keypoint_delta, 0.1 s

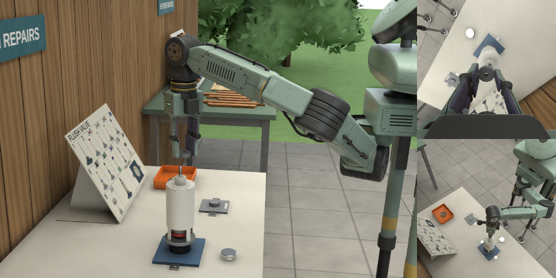R -54 403 1248, 1 100 1, -84 1 -54, 32. Base. Camera 691, 1 29 96, 100 -2 0

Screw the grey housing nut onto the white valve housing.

R493509498488501493507499502 B500500500
